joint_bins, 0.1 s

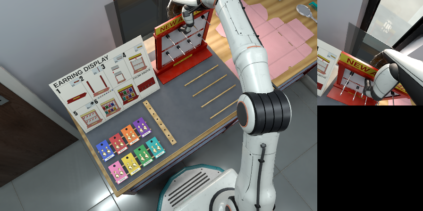R joints 27 36 64 10 59 -49, 778 -251 283, 0 12 -99, 100 -5 -1, 42, tips 24 36 161, 32 99 175, 2 98 174, -19 102 169, -40 134 153. Torso joints 573. Base. Camera 259 200 1096, 30 -20 -93, -56 -83 0

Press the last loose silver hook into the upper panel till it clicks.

128 128 129 128 127 128 76 128 128 128 128 128 128 128 128 128 128 128 128 128 128 128 128 128 128 128
